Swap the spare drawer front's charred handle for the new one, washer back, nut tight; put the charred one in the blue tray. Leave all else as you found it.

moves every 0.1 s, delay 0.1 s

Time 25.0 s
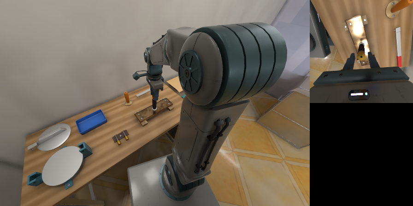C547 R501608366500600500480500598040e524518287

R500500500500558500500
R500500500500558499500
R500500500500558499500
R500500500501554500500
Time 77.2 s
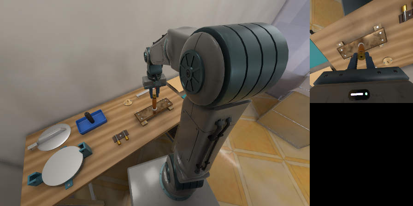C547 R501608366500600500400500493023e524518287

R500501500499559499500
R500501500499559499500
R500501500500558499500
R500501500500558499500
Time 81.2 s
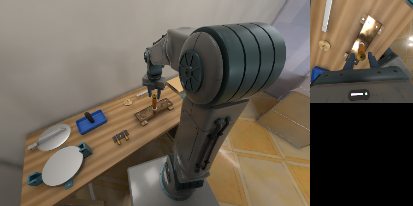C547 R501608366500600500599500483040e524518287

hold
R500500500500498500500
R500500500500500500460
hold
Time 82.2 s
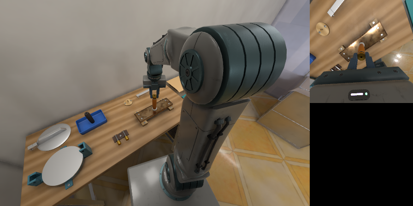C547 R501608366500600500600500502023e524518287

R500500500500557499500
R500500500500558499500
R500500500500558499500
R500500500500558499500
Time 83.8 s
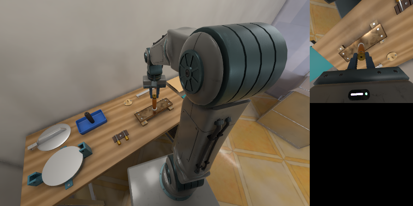C547 R501609366500600500401500513023e524518287

R500500500500558499500
R500500500500558499500
R500500500500557499500
R500500500499557499500
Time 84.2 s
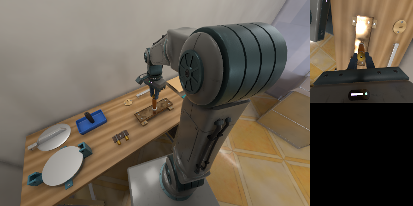C547 R501609366500600500442500582023e524518287

R500500500499558499500
R500500500499558499500
R500500500500558499500
R500500500500558499500
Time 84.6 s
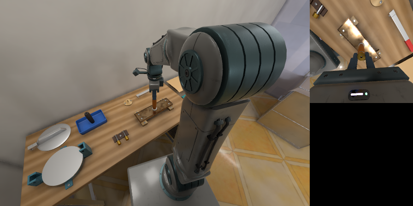C547 R501609366500600500521500598023e524518287

R500500500500558499500
R500500500500550500517
R500500500500512500500
R500500500500470500500
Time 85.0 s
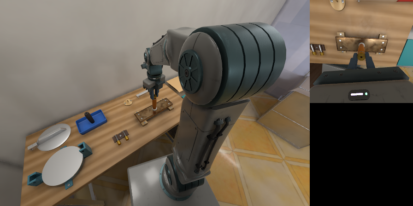C547 R501609366499600500581500559040e524518287

R500500500500447500500
R501500500500442500500
R501500500500442501500
R500500500500442501500
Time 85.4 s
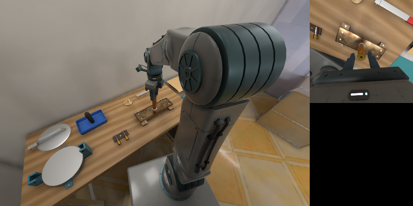C547 R501609366500600500521500598040e524518287

R500500500500442501500
R500500500500442500500
R500500500500443500500
R500500500500443501500
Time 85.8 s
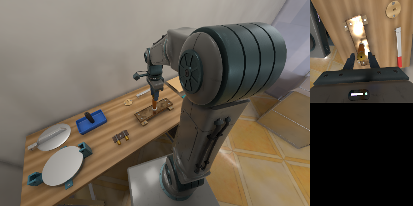C547 R501609366500600500442500581040e524518287

R500500500500442501500
R500500500500442501500
R500500500500442500500
R500500500500442500500
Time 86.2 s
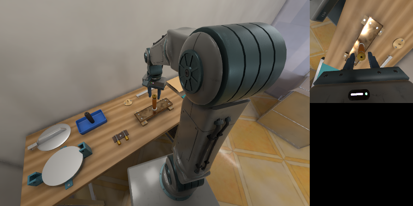C547 R501609366500600500401500513040e524518287

R500500500500442501500
R500500500500443501500
R500500500500443500500
R500500500500442500500
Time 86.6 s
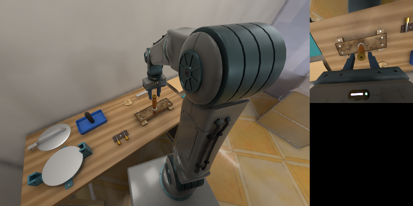C547 R501609366500600500423500436040e524518287

R500499500500442501500
R501499500500442501500
R500500500500442501500
R500500500500442501500
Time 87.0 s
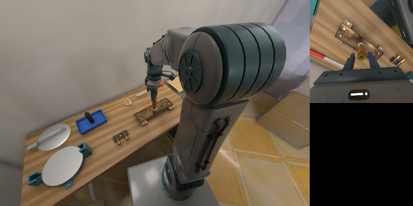C547 R501608366500600500496500400040e524518287

R500500500500443501500
R500500500501443500500
R500500500501442500500
R500500500500442501500
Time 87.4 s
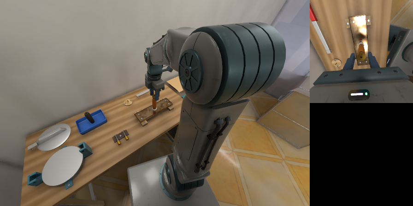C547 R501609366500600500571500429040e524518287

R500500500500442501500
R500500500500446501500
R500500500500465500500
hold
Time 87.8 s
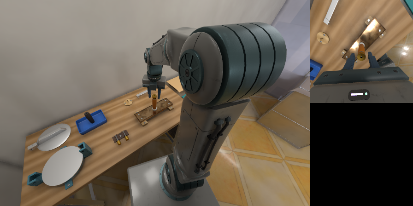C547 R501609366500600500600500499040e524518287

R500500500500498500500
R500500500500500500460
hold
R500500500
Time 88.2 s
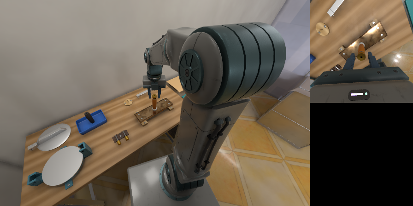C547 R501609366500600500600500505024e524518287

hold
hold
hold
R500500500500523500500
R500500500500546500500
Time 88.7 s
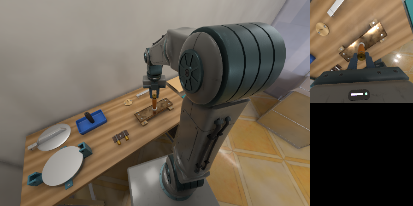C547 R501609366500600500600500493023e524518287

R500500500500557500500
R500500500500558499500
R500500500500558499500
R500500500500558499500
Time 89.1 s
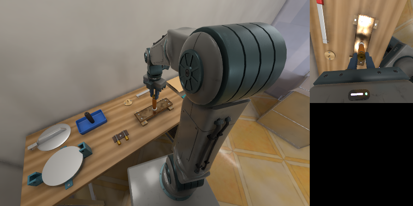C547 R501609366499600500563500422023e524518287

R500500500500558499500
R500500500499558499500
R500500500499557499500
R500500500499557499500
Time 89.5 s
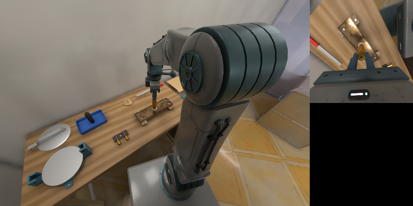C547 R501609366500600500486500401023e524518287

R500500500499558499500
R500500500499558499500
R500500500499558499500
R500500500500558499500
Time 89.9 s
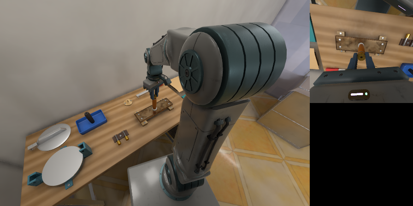C547 R501609366500600500417500444023e524518287

R500500500500558499500
R500500500500558499500
R500500500500558499500
R500500500500558499500
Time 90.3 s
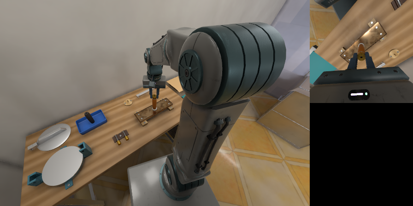C547 R501609366500600500403500523023e524518287

R500500500500558499500
R500500500500558499500
R500500500500557499500
R500500500499557499500
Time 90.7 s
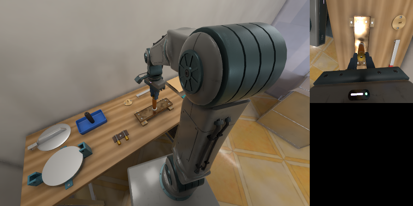C547 R501609366500600500451499587023e524518287

R500500500499558499500
R500500500499558499500
R500500500500558499500
R500500500500558499500
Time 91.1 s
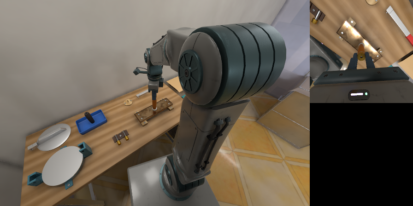C547 R501609366500600500531500595023e524518287

R500500500499558499500
R500500500499550499517
R500500500500512500500
R500500500500470500500
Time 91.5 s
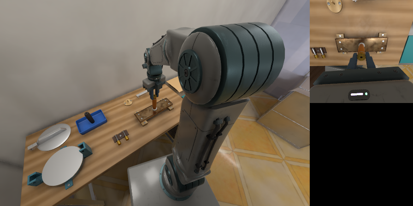C547 R501609366500600500578500563040e524518287

R501500500500447500500
R500500500500442501500
R500500500500442501500
R500499500500442501500
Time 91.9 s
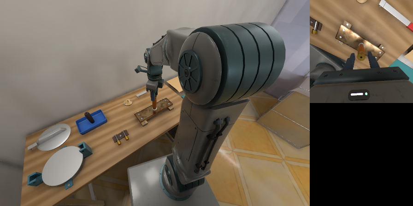C547 R501609366500600500511500599040e524518287

R500500500500442500500
R500500500500442500500
R500500500500443501500
R501500500500443501500
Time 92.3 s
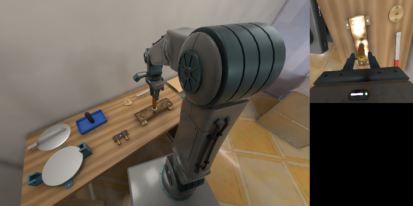C547 R501609366500600500434500575040e524518287

R501500500500442501500
R500500500500442500500
R500500500500442500500
R500500500500442500500
